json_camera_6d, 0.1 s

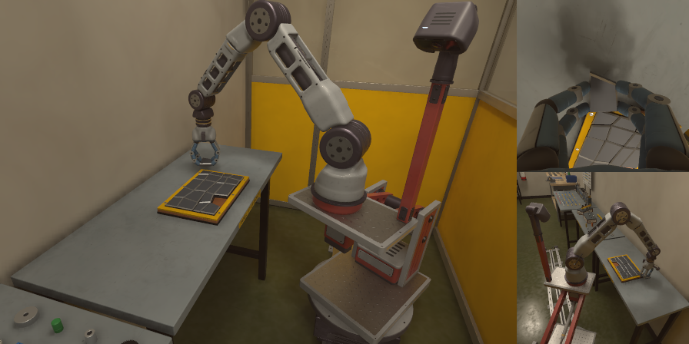R -215 -47 1236, -2 90 43, 100 -2 9, 34, tips 18 -25 146, 18 26 146, -18 29 146, -18 -29 146. Base. Camera 546, 2 -90 -43
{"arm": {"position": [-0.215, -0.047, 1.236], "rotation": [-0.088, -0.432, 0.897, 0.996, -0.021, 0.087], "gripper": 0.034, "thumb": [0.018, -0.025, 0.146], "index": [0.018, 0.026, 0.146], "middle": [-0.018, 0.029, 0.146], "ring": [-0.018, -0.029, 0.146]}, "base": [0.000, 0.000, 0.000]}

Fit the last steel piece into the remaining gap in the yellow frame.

{"arm": {"position": [-0.205, -0.045, 1.204], "rotation": [-0.407, -0.406, 0.818, 0.913, -0.174, 0.368], "gripper": 0.019, "thumb": [0.018, -0.012, 0.142], "index": [0.018, 0.006, 0.140], "middle": [-0.018, 0.008, 0.141], "ring": [-0.018, -0.008, 0.141]}, "base": [0.000, 0.000, 0.000]}
